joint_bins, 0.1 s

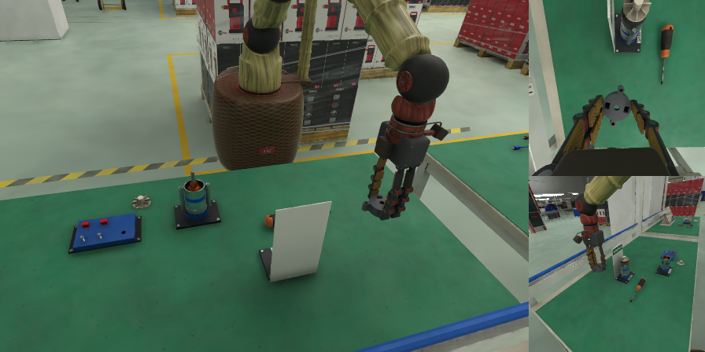R joints -10 36 19 64 0 60 95, 750 131 201, 1 1 -100, -100 -9 -1, 54. Torso joints 244. Base. Camera 1233 -266 677, -77 20 -60, 22 98 4

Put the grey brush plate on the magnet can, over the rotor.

134 118 133 139 128 120 120 87 128 128 128 128
